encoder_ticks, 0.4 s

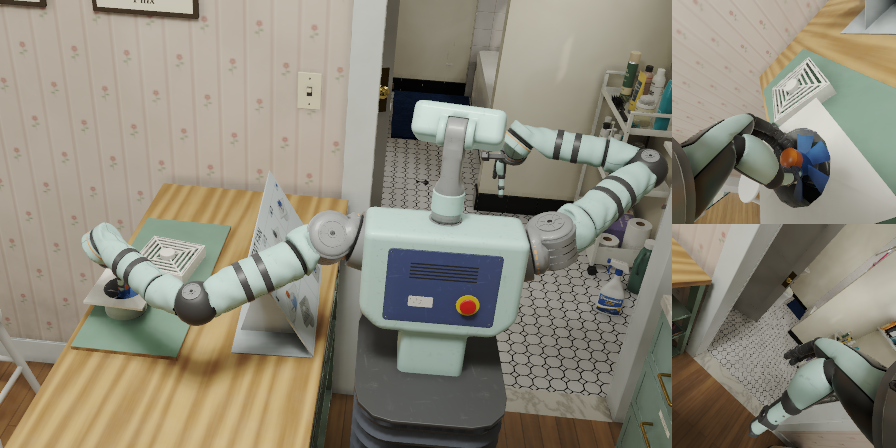R joints 101 77 -73 128 -133 95 -131, 445 -174 272, 0 0 -100, 100 0 0, 81, tips 13 -10 103, 18 89 104, 3 90 105. L joints -41 57 59 76 119 -83 -23, 137 735 88, 0 0 -100, -99 -14 0, 23, tips 12 -21 104, 21 -57 105, 5 -57 104. Torso joints 272. Base. Camera -1337 172 1207, 85 3 -52, 7 -100 5
3198,2922,1217,3510,534,3128,559,81,13,-10,103,18,89,104,3,90,105,1581,2692,2724,2912,3402,1099,1786,23,12,-21,104,21,-57,105,5,-57,104,272,0,0,2048

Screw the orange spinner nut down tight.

3199,2921,1217,3509,534,3128,558,81,13,-10,103,18,89,104,3,90,105,1495,2656,2689,3153,2957,1241,2541,28,13,-19,104,21,-59,105,5,-60,104,271,0,0,2048
